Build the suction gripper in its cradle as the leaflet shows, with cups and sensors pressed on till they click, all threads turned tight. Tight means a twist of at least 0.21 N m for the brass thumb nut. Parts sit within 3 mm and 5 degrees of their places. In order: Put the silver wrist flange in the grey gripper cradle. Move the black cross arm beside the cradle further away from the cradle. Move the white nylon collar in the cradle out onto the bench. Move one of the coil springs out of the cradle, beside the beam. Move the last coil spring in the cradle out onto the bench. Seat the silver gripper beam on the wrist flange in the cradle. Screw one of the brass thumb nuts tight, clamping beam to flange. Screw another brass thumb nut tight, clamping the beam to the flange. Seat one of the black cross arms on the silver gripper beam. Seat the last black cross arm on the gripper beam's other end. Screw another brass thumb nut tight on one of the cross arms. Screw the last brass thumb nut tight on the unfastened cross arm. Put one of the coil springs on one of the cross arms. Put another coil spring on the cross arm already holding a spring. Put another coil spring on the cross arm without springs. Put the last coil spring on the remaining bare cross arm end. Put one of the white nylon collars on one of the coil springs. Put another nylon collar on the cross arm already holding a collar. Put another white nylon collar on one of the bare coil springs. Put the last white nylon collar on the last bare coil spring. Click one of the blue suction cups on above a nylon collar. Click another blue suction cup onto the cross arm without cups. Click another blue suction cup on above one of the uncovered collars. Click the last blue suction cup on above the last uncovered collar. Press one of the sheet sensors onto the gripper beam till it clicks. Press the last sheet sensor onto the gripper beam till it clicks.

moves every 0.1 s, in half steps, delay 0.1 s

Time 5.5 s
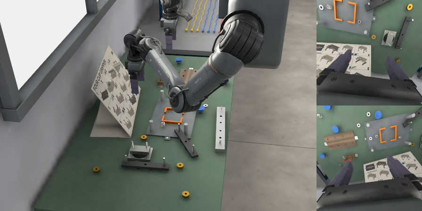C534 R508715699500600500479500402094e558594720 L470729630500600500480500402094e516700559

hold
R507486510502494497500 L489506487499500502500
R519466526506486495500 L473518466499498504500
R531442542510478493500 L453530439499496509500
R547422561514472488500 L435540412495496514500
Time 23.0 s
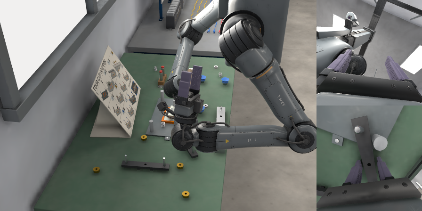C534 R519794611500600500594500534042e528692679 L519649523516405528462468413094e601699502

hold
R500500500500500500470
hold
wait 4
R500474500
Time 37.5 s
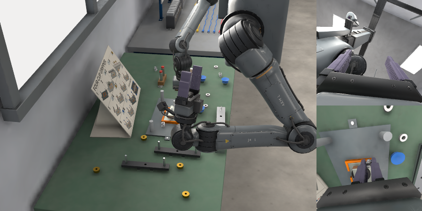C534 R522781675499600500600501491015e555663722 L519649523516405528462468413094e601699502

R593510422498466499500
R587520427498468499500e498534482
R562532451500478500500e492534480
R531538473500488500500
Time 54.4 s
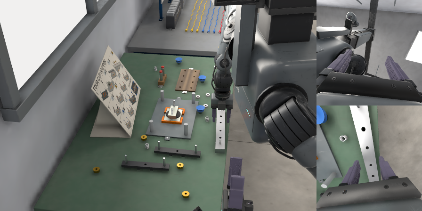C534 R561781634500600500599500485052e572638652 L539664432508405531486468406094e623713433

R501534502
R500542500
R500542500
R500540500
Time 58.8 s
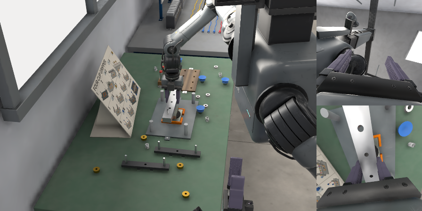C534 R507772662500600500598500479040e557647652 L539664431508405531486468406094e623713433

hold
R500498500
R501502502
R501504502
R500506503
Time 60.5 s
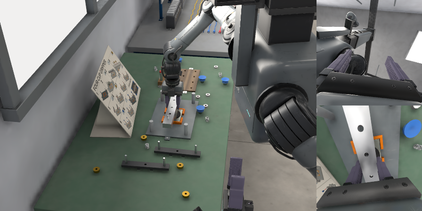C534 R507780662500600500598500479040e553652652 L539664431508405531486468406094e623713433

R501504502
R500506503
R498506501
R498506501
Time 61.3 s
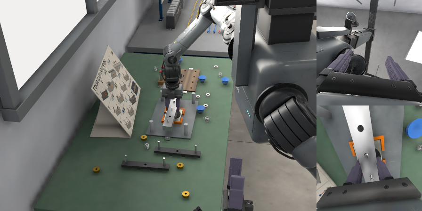C534 R507783662500600500598500479040e552654651 L539664431508405531486468406094e623713433

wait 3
R500500503500500500510
R498500501500500500508
hold
hold
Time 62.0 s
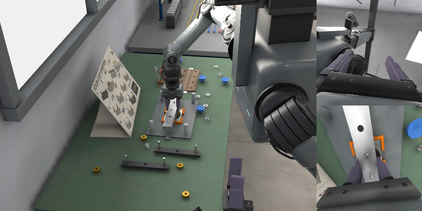C534 R507784662500600500598500479041e552654651 L539664432508405531486468406094e623713433

hold
hold
R501486502
R501458502
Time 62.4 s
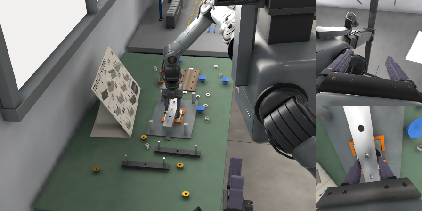C534 R507783662500600500598500479048e552654651 L539664432508405531486468406094e623713433

R501434486500488500492
R503422462500466500500
R503440431499442498500
R505476401499418498500
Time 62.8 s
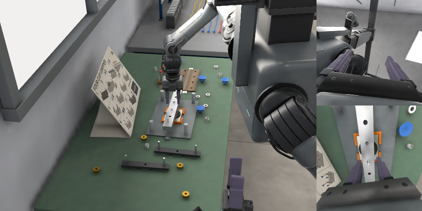C534 R507768657500600501600500497040e558646652 L539664432508405531486468406094e623713433

R505504383500402500500
R505518380500398500500
R504522381500400500500
R505526380499400498500
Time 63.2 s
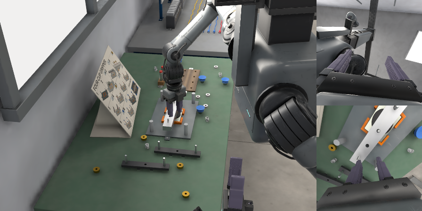C534 R508770631500600501575500566040e558646652 L539664432508405531486468406094e623713433

R505528380499400498500
R505530383498400501500
R505530383498400501500
R505532383500400500500e435568470
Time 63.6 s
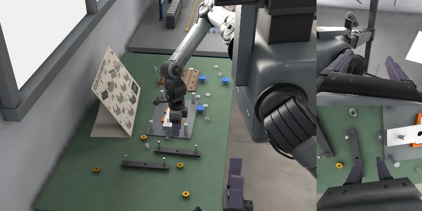C534 R510776605500600500507500600040e548657650 L539664432508405531486468406094e623713433

R504536384500402500500
R503538389500406500500
R505540411500424500500
R503540441500450500500
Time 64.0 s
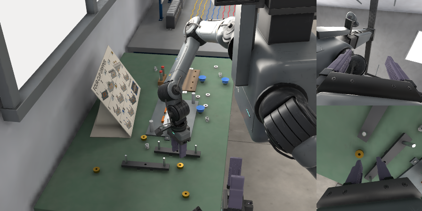C534 R511784580500600500438500579040e534674642 L539664432508405531486468406094e623713433

R503530472500474500500
R501512492
R500502500
hold
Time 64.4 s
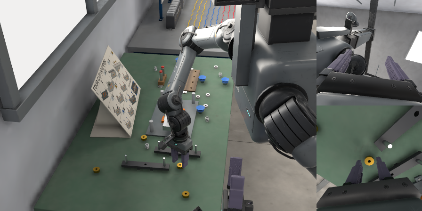C534 R511789574500600500426500567040e529681636 L539664432508405531486468406094e623713433

hold
hold
hold
R502500499
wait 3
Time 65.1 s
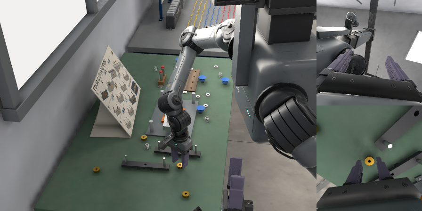C534 R511789574500600500426500567040e529681636 L539664432508405531486468406094e623713433

R501512502
R501524502
R501526502
R498522501
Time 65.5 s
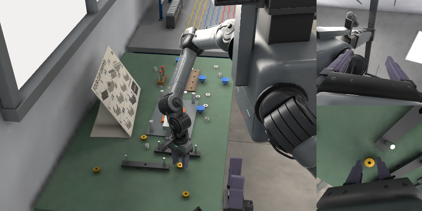C534 R511793574500600500426500567040e529682636 L539664432508405531486468406094e623713433

R500512500
hold
hold
R500500500500500500460
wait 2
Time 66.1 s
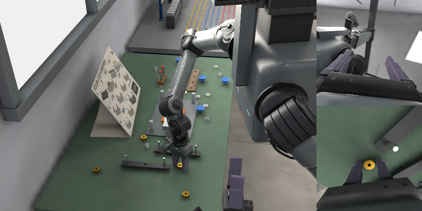C534 R511795574500600500426500567040e529683635 L539664432508405531486468406094e623713433

hold
hold
hold
hold
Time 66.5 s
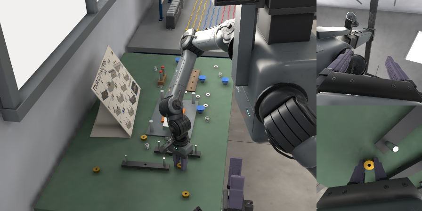C534 R511795574500600500426500567027e529683635 L539664432508405531486468406094e623713433

hold
R499472506
R498444517500498500500
R495436551500492500500
R493440583500488500500
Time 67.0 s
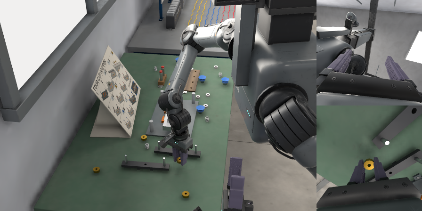C534 R511787577500600500425500566027e530680638 L539664431508405531486468406094e623713433

R495448605500486500500
R493458612499484498500
R492464614499484498500
R491464616500484500500
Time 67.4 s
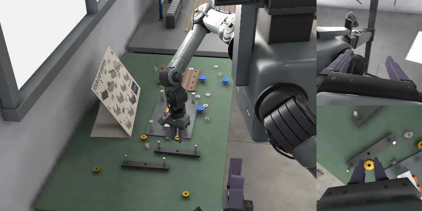C534 R510776600500600499418500557027e543663648 L539664432508405531486468406094e623713433

R491466616501484502500
R492468614500484500500
R494470616502484499500
R491472616502484499500
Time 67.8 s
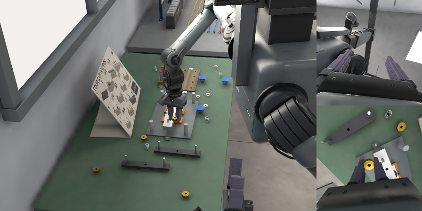C534 R508769626500600500411500546027e555649652 L539664432508405531486468406094e623713433

R491474613500484500500
R493480606501484502500
R496494581501488502500
R496508549500494500500
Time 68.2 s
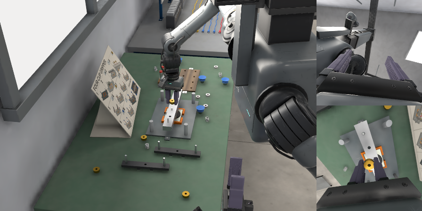C534 R506764651500600500406500535027e560643652 L539664432508405531486468406094e623713433

R498510523
R499504506500498500500
hold
hold
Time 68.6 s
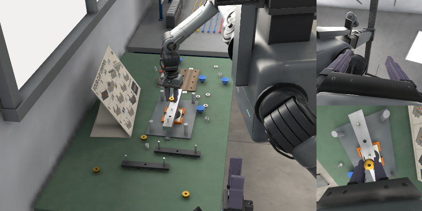C534 R506765655500600500405500533027e559644652 L539664432508405531486468406094e623713433

R498518501
R498534501
R500534500
R500524500
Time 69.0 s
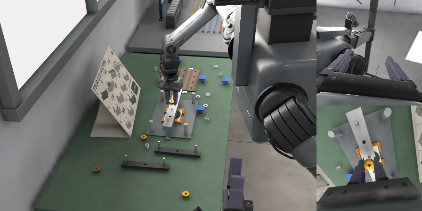C534 R506770655500600500405500533027e558646652 L539664432508405531486468406094e623713433

R501520502
R500520500
R499520498
R500518500
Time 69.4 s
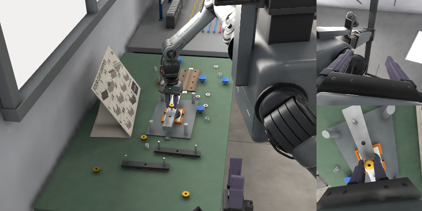C534 R506775655500600500405500533027e555649652 L539664432508405531486468406094e623713433

R501512502
hold
hold
R500502500500548500500
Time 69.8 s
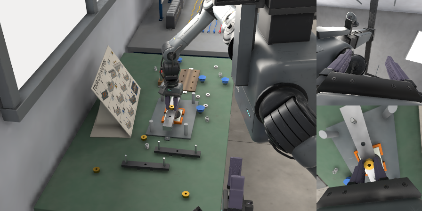C534 R506777655500600500405500533027e554650652 L539664432508405531486468406094e623713433

R500502500500594500500
R500502500500608500500
R500502500500610500500
R498502501500610500500
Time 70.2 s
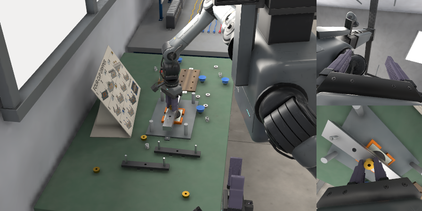C534 R506777655500600500446500584027e554650652 L539664432508405531486468406094e623713433

R498502501500612500500
R498502501500612500500
R498502501500610500500
R498502501500610500500
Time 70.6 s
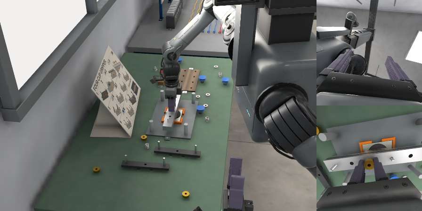C534 R506777655500600500527500596027e554650652 L539664432508405531486468406094e623713433

R498502501500612500500
R498502501500612500500
R500502503500610500500
R500502503500610500500
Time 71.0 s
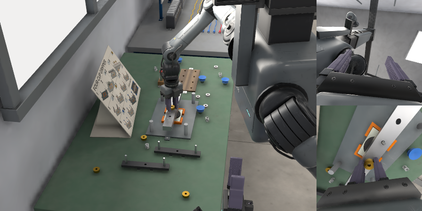C534 R506777655500600500590500543027e554650652 L539664432508405531486468406094e623713433

R500502503500610500500
R500502503500612500500
R500502503500612500500
R500502503500610500500
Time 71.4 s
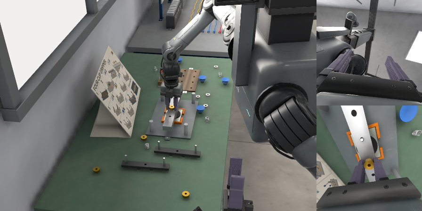C534 R506777655500600500592500461027e554650652 L539664432508405531486468406094e623713433

R500502503500610500500
R501502502500612500500
R501502502500612500500
R501502502500610500500
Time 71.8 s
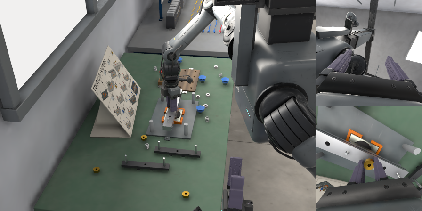C534 R506777655500600500532500405027e554650652 L539664432508405531486468406094e623713433

R501502502500610500500
R501502502500610500500
R501502502500610500500
R501502502500612500500
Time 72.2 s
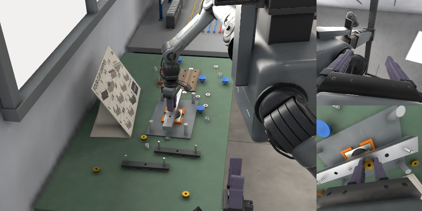C534 R506777655500600500451500413027e554650652 L539664432508405531486468406094e623713433

R501502502500604500510
R500502500500564500507
R500502500500522500500
hold
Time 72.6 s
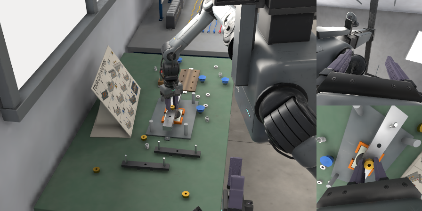C534 R506777655500600500410500456027e554650652 L539664432508405531486468406094e623713433

hold
hold
R500500500500492500500
R500500500500454500500
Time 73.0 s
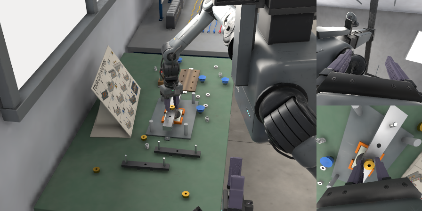C534 R506777655500600500411500455034e554651652 L539664432508405531486468406094e623713433

R500500500500412500500
R500498500500394500500
R500498500500392500500
R501500502500390500500
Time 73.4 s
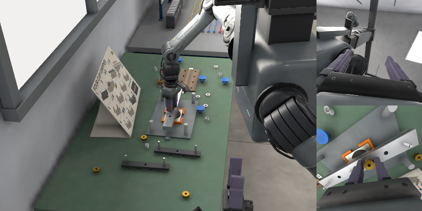C534 R506777655500600500457500410034e554650652 L539664432508405531486468406094e623713433

R500502500500390500500
R500500500500392500500
R500500500500392500500
R500500500500390500500
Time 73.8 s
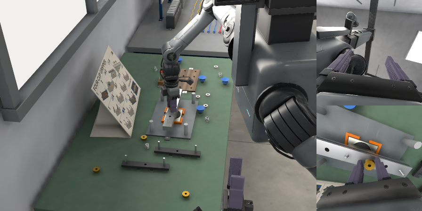C534 R506777655500600500539500408034e554650652 L539664432508405531486468406094e623713433

R500500500500390500500
R500500500500392500500
R500500500500392500500
R500500500500390500500
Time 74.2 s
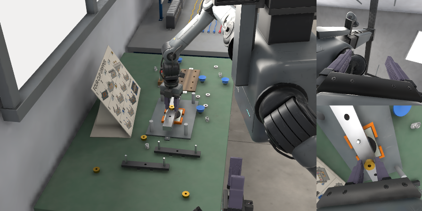C534 R506777655500600500595500468034e554650652 L539664432508405531486468406094e623713433

R500500500500390500500
R500500500500390500500
R500500500500390500500
R500500500500392500500
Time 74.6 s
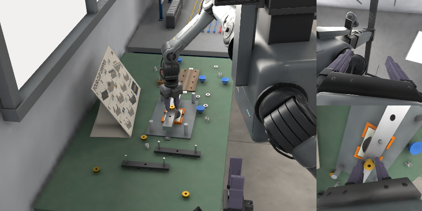C534 R506777655500600500587500550034e554651652 L539664432508405531486468406094e623713433

R500500500500392500500
R500500500498390501500
R500500500498390501500
R500500500500392500500
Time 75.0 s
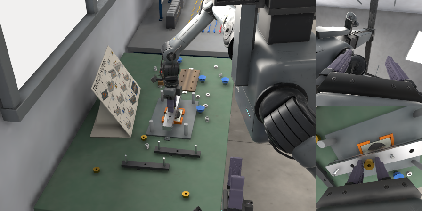C534 R506777655500600500520500598034e554651652 L539664432508405531486468406094e623713433

R500500500500392500500
R500500500500390500500
R500500500500390500500
R500500500500390500500
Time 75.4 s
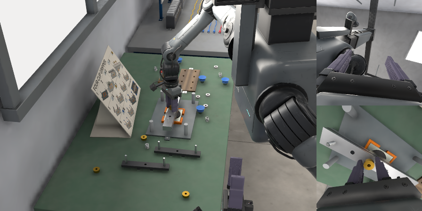C534 R506777655500600500440500580034e554651652 L539664432508405531486468406094e623713433

R500500500498400501466
R500500500498438501500
R500500500500480500500
hold
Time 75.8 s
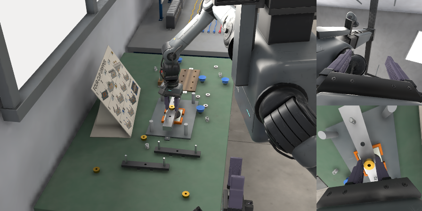C534 R506777655500600500406500533034e554650652 L539664432508405531486468406094e623713433

R500500500500500500500
hold
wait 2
R500500500500546500500
R500500500500594500500
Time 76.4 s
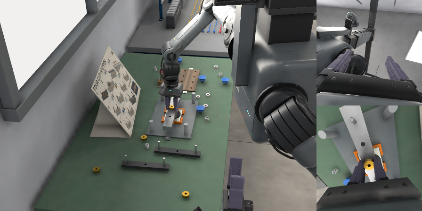C534 R506777655500600500406500533027e554650652 L539664432508405531486468406094e623713433

R500500500500608500500
R500500500500608500500
R498500501500610500500
R498500501500610500500
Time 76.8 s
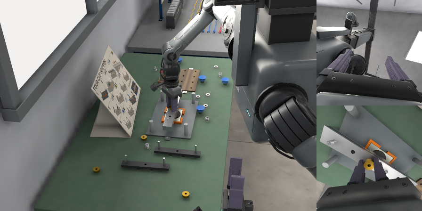C534 R506777655500600500456500590027e554650652 L539664432508405531486468406094e623713433

R498500501500610500500
R498500501500610500500
R498500501500608500500
R498500501500608500500
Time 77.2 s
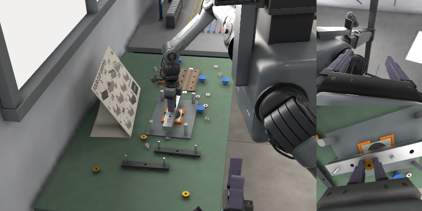C534 R506777655500600500538500593027e554650652 L539664431508405531486468406094e623713433

R498500501500610500500
R500500503500610500500
R500500503500610500500
R500500503500610500500
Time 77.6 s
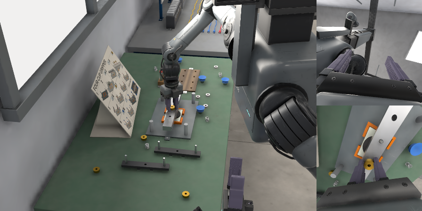C534 R506777655500600500594500533027e554650652 L539664431508405531486468406094e623713433

R500500503500610500500
R500500503500608500500
R500500503500608500500
R500500503500610500500
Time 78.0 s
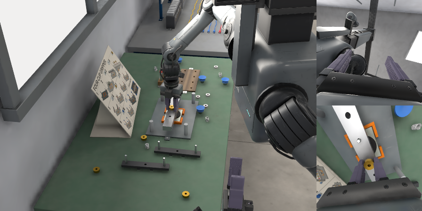C534 R506777655500600500588500452027e554650652 L539664431508405531486468406094e623713433

R501500502500610500500
R501500502500610500500
R501500502500610500500
R501500502500610500500
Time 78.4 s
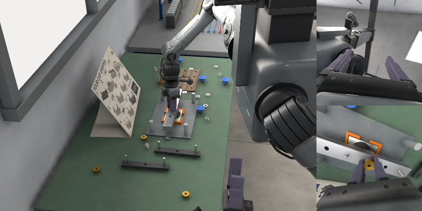C534 R506777655500600500522500402027e554650652 L539664432508405531486468406094e623713433

R501500502500608500500
R501500502500608500500
R501500502500610500500
R500500500500602500510
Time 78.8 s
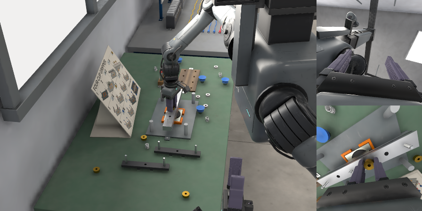C534 R506777655500600500441500419027e554651652 L539664432508405531486468406094e623713433

R500500500500562500507
R500500500500520500500
hold
R500500500500500500500
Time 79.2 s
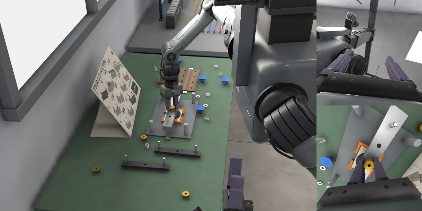C534 R506777655500600500410500456034e554651652 L539664432508405531486468406094e623713433

hold
R500500500500492500500
R500500500500454500500
R500500500500412500500
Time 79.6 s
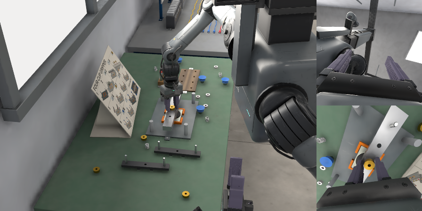C534 R506777655500600500411500454034e554651652 L539664432508405531486468406094e623713433

R500500500500394500500
R500500500500390500500
R500500500500390500500
R500500500500392500500
